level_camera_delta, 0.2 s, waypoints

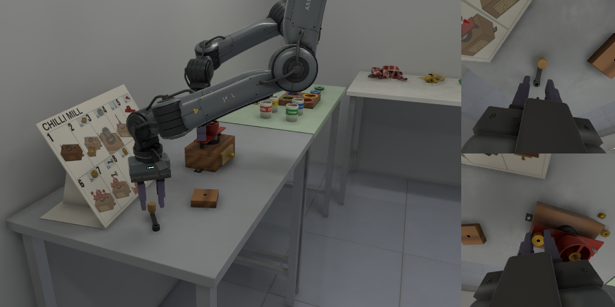R -93 466 1274, 0 100 0, -7 0 100, 24. L -196 519 928, 0 100 0, 95 0 31, 34. Base. Camera 581, 0 38 92, 100 0 0

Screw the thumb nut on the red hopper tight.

R500500500500557500476 L500500501 B500500500
